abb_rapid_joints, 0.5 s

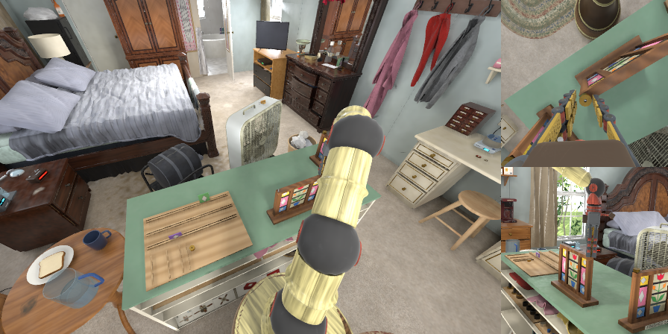R joints 63 26 23 71 0 60 162, 340 -602 254, 0 0 -100, 71 70 0, 34. Torso joints 293. Base. Camera 39 131 950, 56 -45 -69, -63 -78 0
MoveAbsJ [62.9,25.5,23.1,71.0,0.1,60.3,162.2], vmax, fine, tool0;
g_MoveTo 34.3;
Set_torso [293.1];
Set_base [0.0,0.0,0.0];

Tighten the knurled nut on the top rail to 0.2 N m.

MoveAbsJ [62.9,25.5,23.1,71.0,0.3,60.2,116.3], vmax, fine, tool0;
Set_base [0.2,0.1,0.0];
